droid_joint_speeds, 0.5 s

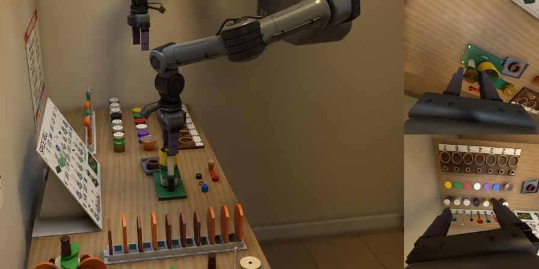R joints -13 120 -13 111 -55 19 117, 361 -534 344, 0 0 -100, 0 100 0, 94. L joints 79 14 -105 84 -71 -8 -19, 467 48 167, 0 0 -100, 1 -100 0, 39. Torso joints 674. Base. Camera 1014 1463 868, -38 -83 -40, -91 41 1

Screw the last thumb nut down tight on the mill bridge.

[0.01, 0.00, 0.00, 0.00, 0.00, 0.00, 0.00, 0.00, -0.04, 0.01, 0.08, -0.01, -0.06, -0.05, 2.05, 0.59, -0.002, 0.000, 0.000, 0.000]
